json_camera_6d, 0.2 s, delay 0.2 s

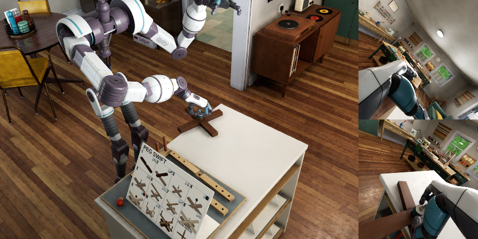R 126 -20 2023, 9 78 62, 97 8 -24, 22, tips 24 28 133, 25 88 135, 8 54 92. L 262 -608 1922, 3 72 -69, -100 7 4, 119, tips 21 14 152, 30 -130 154, 6 -130 154. Base. Camera 1329, -6 -77 -64
{"right": {"position": [0.126, -0.020, 2.023], "rotation": [0.236, -0.621, 0.748, 0.968, 0.080, -0.239], "gripper": 0.022, "thumb": [0.024, 0.028, 0.133], "index": [0.025, 0.088, 0.135], "middle": [0.008, 0.054, 0.092]}, "left": {"position": [0.262, -0.608, 1.922], "rotation": [-0.078, -0.685, -0.724, -0.997, 0.072, 0.039], "gripper": 0.119, "thumb": [0.021, 0.014, 0.152], "index": [0.030, -0.130, 0.154], "middle": [0.006, -0.130, 0.154]}, "base": [0.000, 0.000, 0.000]}

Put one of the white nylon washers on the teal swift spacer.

{"right": {"position": [0.126, -0.018, 2.024], "rotation": [0.235, -0.621, 0.748, 0.968, 0.080, -0.238], "gripper": 0.019, "thumb": [0.024, 0.032, 0.133], "index": [0.025, 0.084, 0.135], "middle": [0.008, 0.055, 0.093]}, "left": {"position": [0.262, -0.609, 1.922], "rotation": [-0.078, -0.686, -0.724, -0.997, 0.072, 0.039], "gripper": 0.119, "thumb": [0.021, 0.013, 0.152], "index": [0.030, -0.130, 0.154], "middle": [0.006, -0.130, 0.154]}, "base": [0.000, 0.000, 0.000]}
